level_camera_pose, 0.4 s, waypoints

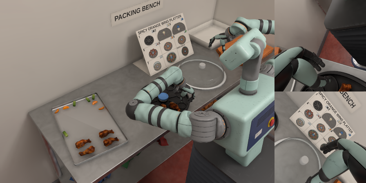R 449 782 1253, 0 100 0, -65 0 76, 81, tips 13 -10 103, 18 89 104, 3 90 105. L 254 950 998, -8 100 -2, -99 -9 -14, 24, tips 13 -21 104, 18 -57 105, 3 -58 105. Base. Camera 1024, -1 66 75, 100 1 0
R612696563500600500435500576081t500500500i500500500m500500500 L563738499492600498401491486024t500500500i500500500m500500500 B500500500

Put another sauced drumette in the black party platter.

L543737488493600495414491450029t500503500i500497500m500497500
